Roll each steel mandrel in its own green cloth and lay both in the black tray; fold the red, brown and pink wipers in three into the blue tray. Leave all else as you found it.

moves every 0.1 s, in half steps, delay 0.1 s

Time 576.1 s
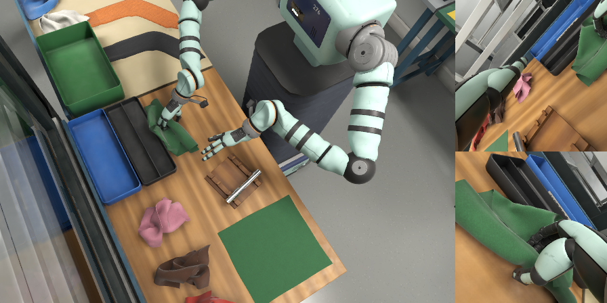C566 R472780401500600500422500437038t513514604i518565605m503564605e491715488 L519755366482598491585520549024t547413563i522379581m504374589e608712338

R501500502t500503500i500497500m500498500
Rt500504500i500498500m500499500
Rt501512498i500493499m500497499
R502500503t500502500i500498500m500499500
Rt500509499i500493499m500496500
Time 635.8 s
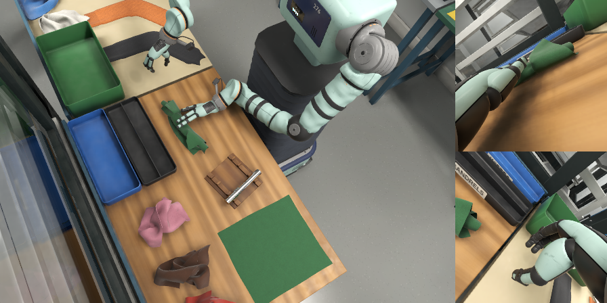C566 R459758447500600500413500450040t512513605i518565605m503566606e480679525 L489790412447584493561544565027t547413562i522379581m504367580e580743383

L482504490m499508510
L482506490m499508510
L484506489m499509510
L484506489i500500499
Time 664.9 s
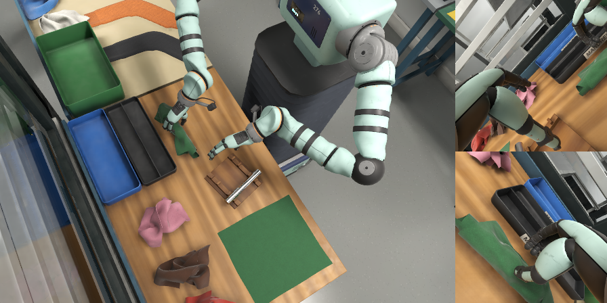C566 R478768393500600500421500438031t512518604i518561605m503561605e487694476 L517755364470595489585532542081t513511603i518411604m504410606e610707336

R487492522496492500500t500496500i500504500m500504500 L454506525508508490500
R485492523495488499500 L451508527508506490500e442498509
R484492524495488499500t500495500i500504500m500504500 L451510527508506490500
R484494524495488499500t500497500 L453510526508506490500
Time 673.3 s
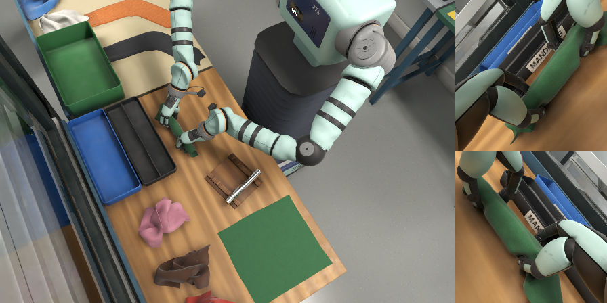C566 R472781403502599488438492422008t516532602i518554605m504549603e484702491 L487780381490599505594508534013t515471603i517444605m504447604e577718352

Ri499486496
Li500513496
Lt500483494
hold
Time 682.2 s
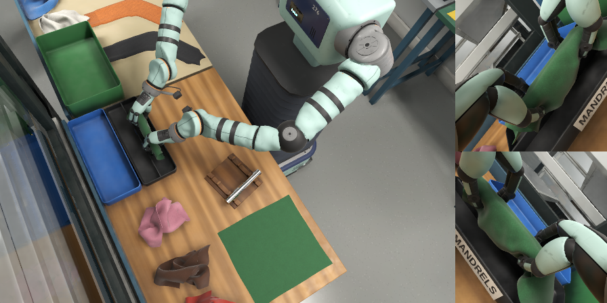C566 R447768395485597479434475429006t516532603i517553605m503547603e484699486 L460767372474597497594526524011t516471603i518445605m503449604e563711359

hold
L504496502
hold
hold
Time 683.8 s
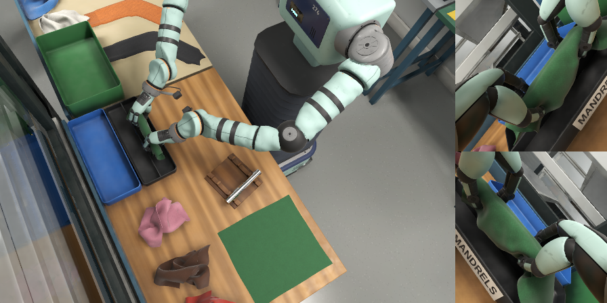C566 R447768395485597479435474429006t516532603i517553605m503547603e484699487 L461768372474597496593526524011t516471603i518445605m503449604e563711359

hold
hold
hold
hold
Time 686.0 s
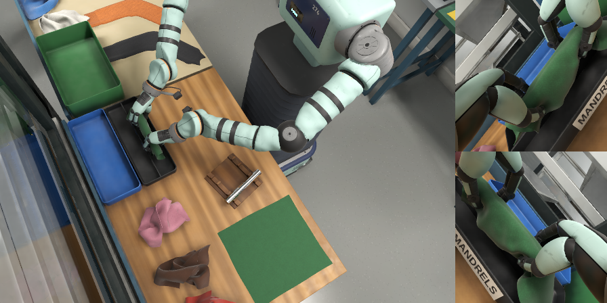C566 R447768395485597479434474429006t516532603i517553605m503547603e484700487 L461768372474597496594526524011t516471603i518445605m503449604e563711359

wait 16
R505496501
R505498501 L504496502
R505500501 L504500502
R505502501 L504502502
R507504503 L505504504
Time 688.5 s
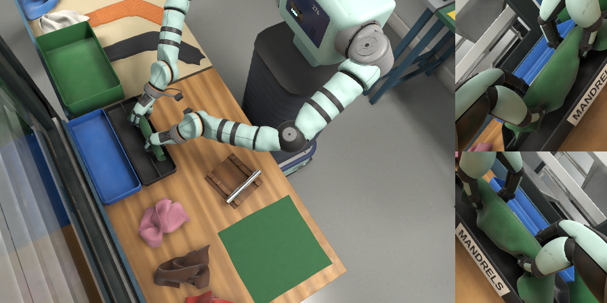C566 R448770395485597479434474429006t516532603i517553605m503547603e485702487 L461770372474597496594526524011t516471603i518445605m503449604e564713360

R505508501 L505506504
R505506501 L505504504
R508506502 L505506504
R508506502 L505506504
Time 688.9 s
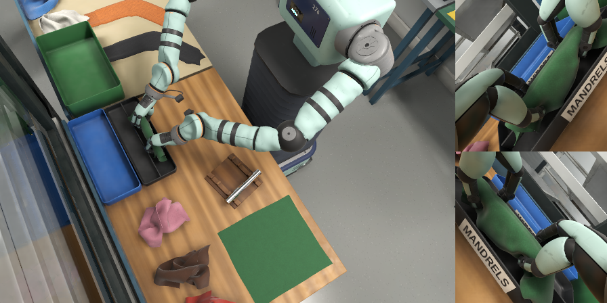C566 R448773395485597479434474429006t516532603i517553605m503547603e486704486 L462773373474597496593526524011t516471603i517446605m503449604e564714361

R505504501 L505504504
R505504501 L502502503
R505502501 L502500503
R505500501 L504498502
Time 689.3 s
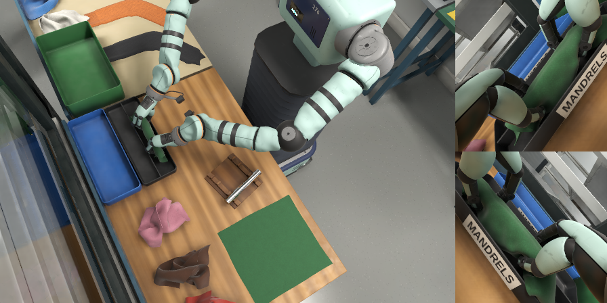C566 R449775396484597479434474429006t516532603i517553605m503547603e487705486 L462775373474597497593526524011t516471603i518446605m503449604e564715361

hold
L502496503
hold
L502494503
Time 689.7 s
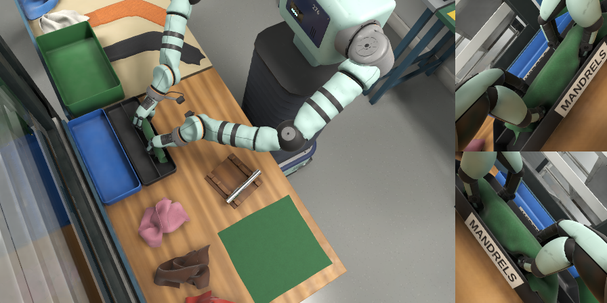C566 R449776396485597479434474429006t516532603i517553605m503547603e487706486 L462776373474597496593526524011t516471603i518446605m503449604e564715362

hold
hold
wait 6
Rt499515494i500486496 L502496503t499484494i500512496
Rt498507498i500492498m500502501 Lt498491497i500508498m500501500
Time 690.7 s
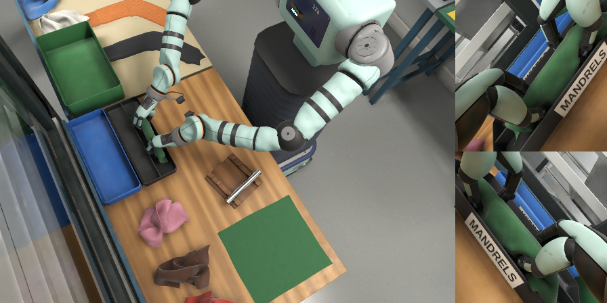C566 R449776396485597479434474429006t516532603i517553605m503547603e487706486 L462776373474597496593526524011t516471603i518446605m503449604e564715362

Rt497497501i500498500m500506502 Lt497501500i500502500m500497501
Rt497493501i500501500m500507502 Lt497505501i500500501m500496501
Rt497493501 L504494502t497504501
Rt498495500 Lm500498501
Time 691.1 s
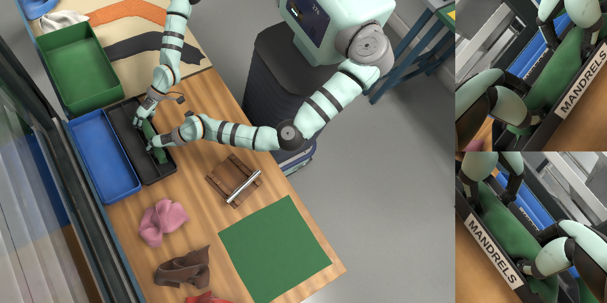C566 R449776395485597479435474429016t514525604i517555605m503553605e487706486 L462776373474597497594526524019t514476604i518443606m503446605e564715362

Rt498496500i500501500m500502500 Lt498501500i500501499m500498500
hold
Rt499497500i501502500m500503500 Lt498500499i500501498m500496500
L503494501
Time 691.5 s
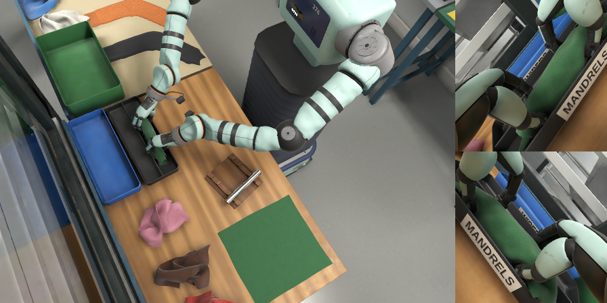C566 R449775395485597479435474429024t512520605i518558606m503556605e487705486 L462776373474597497594526524023t512480605i518443606m503445605e564715362

R502496503t499497499i500502499m500503500 Lt500501500i500498500m500494501
R501494502i500501500 L501494502
R503494501 L501494502t501501500
R503494501t500498500 L503494501
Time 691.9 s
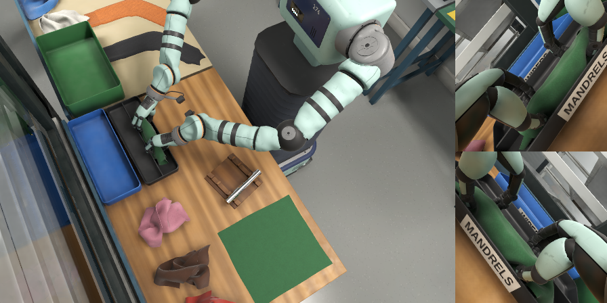C566 R449775395485597479435474429028t512519604i518559605m503559605e487705486 L462775373474597496594526524027t512480605i518441605m503441605e564715362

R501492502t501497500i500501500m500502500 L503492501t501502500i500498500m501497501
R502490503e498490497 L503490501m501497500
R504486502t501497501i500503500m500503500 L503486501t500503500i500497500m500497500
R503482501t501499501 L503482501m500499500
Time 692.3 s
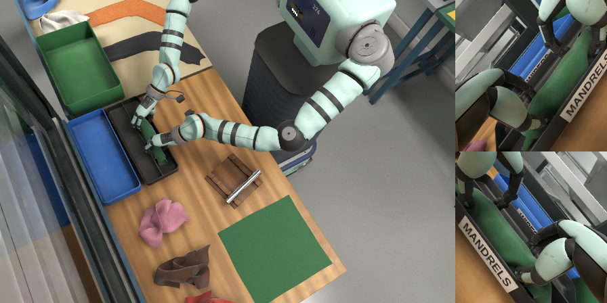C566 R449774396485597479435474429031t512516604i518560605m503561605e486704486 L462774373474597496594526524031t513482605i518440605m504438605e564715361

R503480501t500498500i500504500m500504500 L503480501t500504500i500496500m499498500
R503476501t500499500 L503478501
R503474501t500497500i500504500m500504500 L501474502t500504500i500496500m500497500
R501472502 L501470502
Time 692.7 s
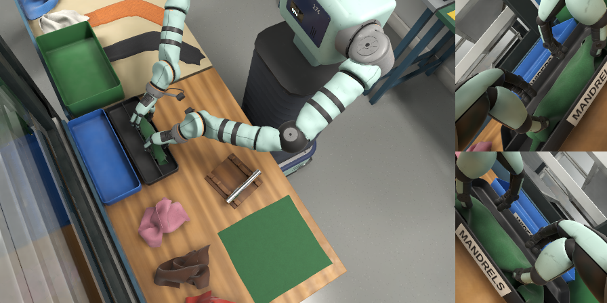C566 R449770395485597479435474429038t512514604i518564605m503565605e485701487 L462770373474597496594526524038t513486605i518436605m503435605e564713360

R503474501 L501474502
L503486501
hold
hold
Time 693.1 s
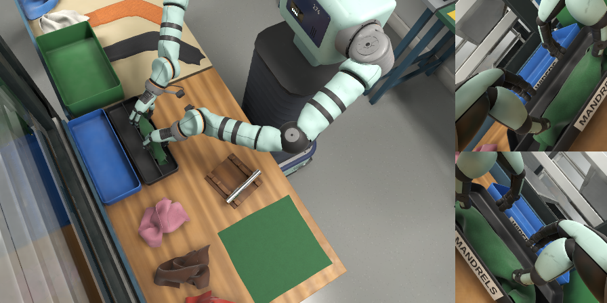C566 R449766395485597479435474429042t512512605i518566605m503567605e484699488 L462766373474597496594526524041t512488604i518434605m504434606e564711358

R504490507498502501500t500499500i499501500m500501500 L507488500501498502500t500501500i500499500m500499500
R508480514498506501500t500497500i499502500m500502500 L513480502499496503500t500502500i500498500m500498500
R512470521499508503500i500503500m500502500 L521470504498492501500t500503500i500497500m500497500
R515464526498510504500m500502500 L527464503498490501500i500498500e515492482
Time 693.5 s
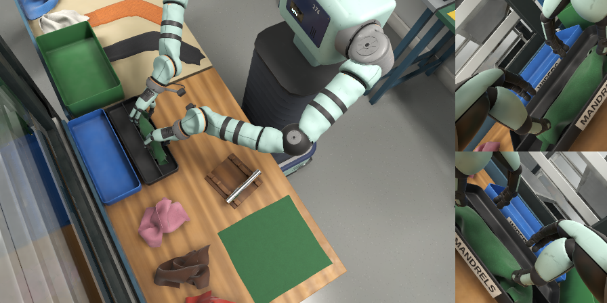C566 R450764397483596479433473431044t512511605i517568605m503568605e483699490 L464764373473596496593527526044t512489605i518432605m504432606e566711357

R520466530498512504500t500496500i500504500m500504500e490488527 L533466504498490504500t500504500i500496500m500496500e518496480
R523470531498512504500t500497500i500502500m500502500 L536470506498488504500t500502500i500498500m500498500
R527476533499512505500t500495500i500505500m500505500 L538476510498488504500t501505500i500495500m500495500
R529480534499512505500t500497500i500502500m500502500 L539480512496490505500t501503500i500498500m500498500
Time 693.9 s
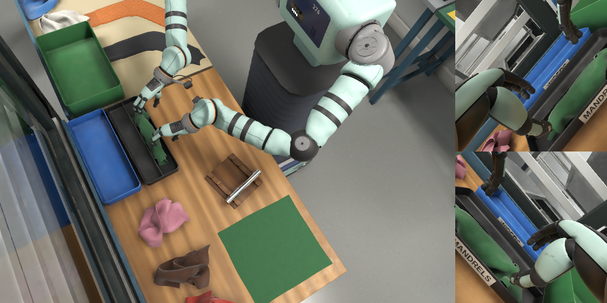C566 R454757404478595479428470438051t512507605i518571606m503571605e481697497 L471757374471595492589530533051t512492605i518429605m504429605e570711353

R531486533498512504500t500494500i500505500m500506500 L542486512496490505500t500506500i500494500m500494500
R534486533497512507500t500497500i500502500m500503500 L545486513496490505500t500503500i500498500m500498500
R535488535497512507500t501494500i500506500m500506500 L546488515497490507500t500506500i500494500m500494500
R537490534497512507500t501497500i500503500m500503500e504512519 L548490518497490507500t500503500i500498500m500497500e524518497
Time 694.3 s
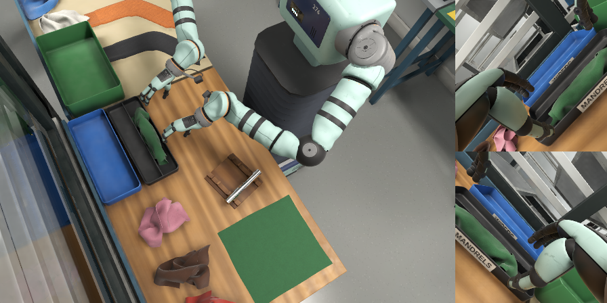C566 R461754411472594479424465445061t512502605i518576606m503576605e481699504 L480754376468594487585534539061t513497605i518424605m504424606e577715351

R540492532497510507500t500494500i500506500m500506500 L548490518496492505500t500506500i500494500m500494500
R540494532499510505500t500497500i500503500m500503500 L549492520496492505500t500503500i500497500m500497500
R539494530499508505500t500495500i500505500m500505500 L544494520496492505500t500505500i500495500m500495500
R534494526497506507500 L539496519496494505500
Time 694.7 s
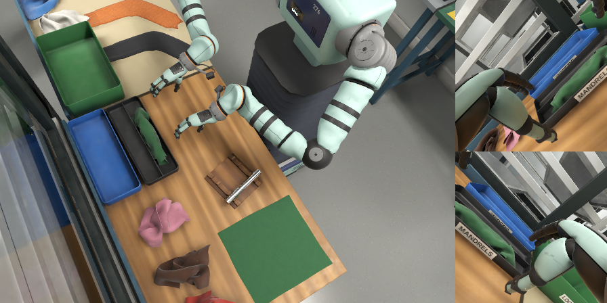C566 R469753418467592479422461452073t513497605i518582606m503582605e482703508 L490753380465592482581539543072t513503605i518418605m504418606e583720351

R528498520498506504500t500497500i500502500m500503500 L531496517498496504500t500503500i500497500m500496500
R520498514499504503500 L521498511498498504500
R510498506e499500498 L512500505
L505498501
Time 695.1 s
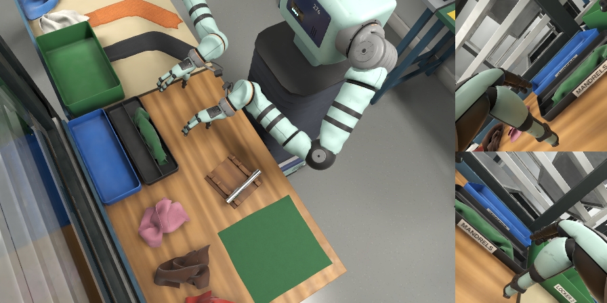C566 R474752422463590479421457455079t513493604i518585606m503585605e484708511 L496753383462590480579543545080t512507604i518414605m503414606e587725352

hold
R501496502
hold
B499504500
B498511500
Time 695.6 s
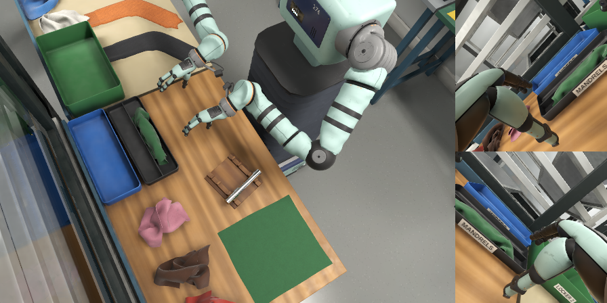C566 R474753422463590479421457455080t513493604i518585606m503585605e484707511 L496753383463590480579543545080t512507604i518414605m503414606e587725352

B496519500
B494527500
B493535500
B492542500
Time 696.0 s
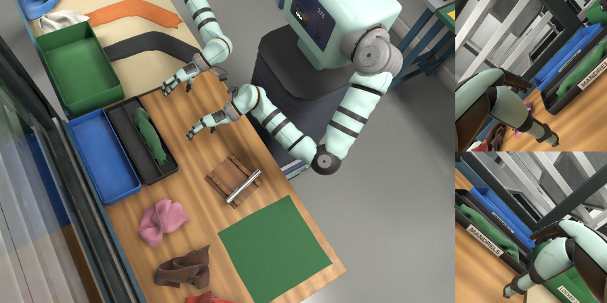C566 R479753416463591479421458455080t513493604i518585606m503585605e489707505 L501753377463590479579543545080t512507604i518414605m503414606e593725346

B491548501
B489553501
B488558500
B487562500
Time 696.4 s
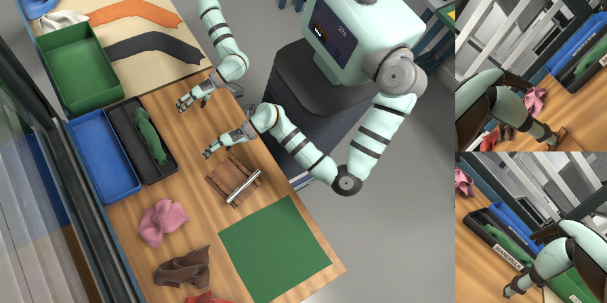C566 R493753400463591479421458455080t513493604i518585606m503585605e503707489 L515753361463591479579543545080t512507604i518414605m503414606e607725330

B487566500
B487568501
B486569501
B486569500
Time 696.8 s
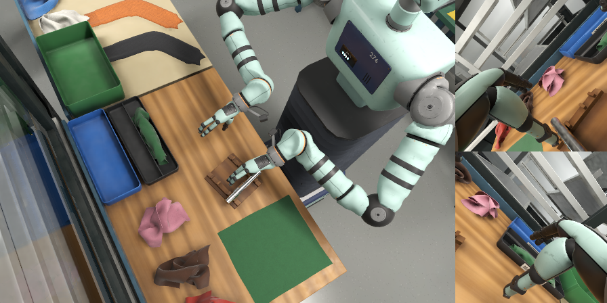C566 R512752378463590479422457455080t513493604i518585606m503585605e522707467 L535752339463590479579543545080t512507604i518414605m503414606e626725308

B486568500
B487566500
B487564500
B488560501
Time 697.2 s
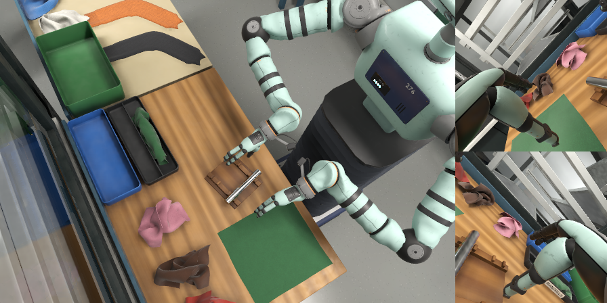C566 R532752355463590479422457455080t513493604i518585606m503585605e542707444 L555752316463590480579543545080t512507604i518414605m503414606e646725286

B489556501
B490551500
B491545500
B492538500
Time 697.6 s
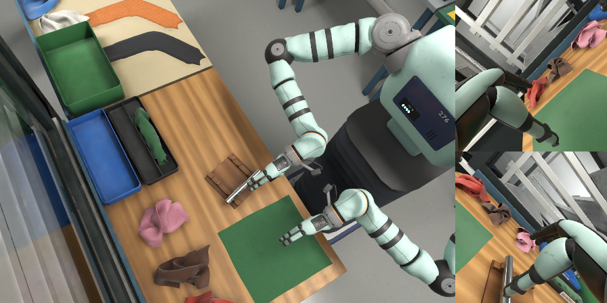C566 R549752335463591479422457455080t513493604i518585606m503585605e559707425 L572753296463590480578543545080t512507604i518414605m503414606e663725267

B493531500
B495523500
B497515500
B499507500
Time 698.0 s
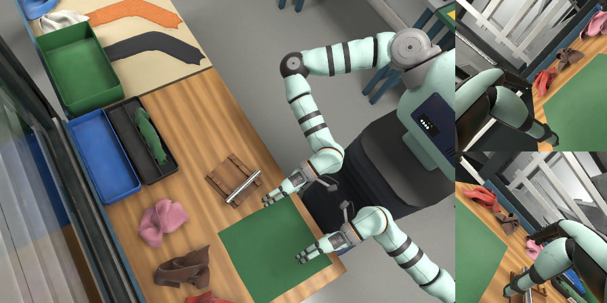C566 R559752325463590479422457455080t513493604i518585606m503585605e568707414 L582753286462590480578543545080t512507604i518414605m503414606e672725256

hold
hold
hold
hold
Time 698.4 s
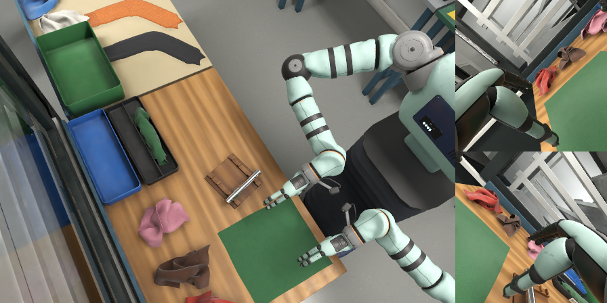C566 R560753324463591479422458455080t513493604i518585606m503585605e569707413 L582753285463590479579543545080t512507604i518414605m503414606e673725254

hold
hold
hold
hold
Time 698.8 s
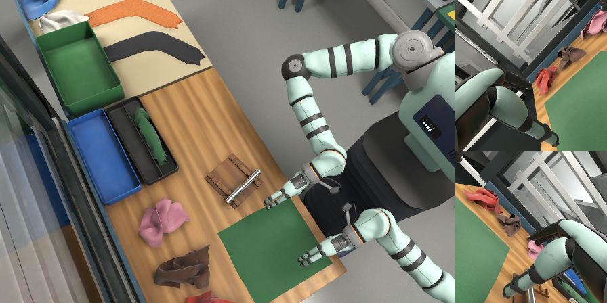C566 R560752324463591479422457455080t513493604i518585606m503585605e569707413 L583753285463590480578543545080t512507604i518414605m503414606e674725254

R509498504 L509498504
R522500506 L521500504
R532504507 L532504507
R540508509 L540508509
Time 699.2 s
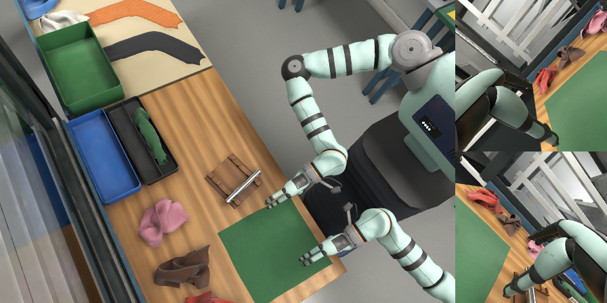C566 R562753324463591479422457455080t513493604i518585606m503585605e570708413 L584753285463590479578543545080t512507604i518414605m503414606e675726254

R546512510500502500500e513528495 L544512511
R548516511e515530494 L544516511499500498500
R544520511 L543522509
R540524509 L538524510e527506498
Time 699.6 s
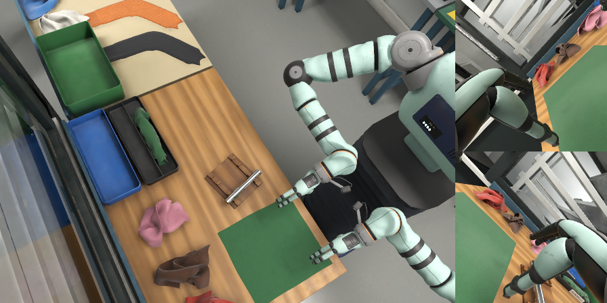C566 R571756326463591479421457456080t513493604i518585606m503585605e573714412 L593756287463591479579542545080t512507604i518414605m503414606e682729254

R534528510 L533526513500502500500
R528528511 L528528511
R523532512 L521532511
R518536510e512518500 L518536510
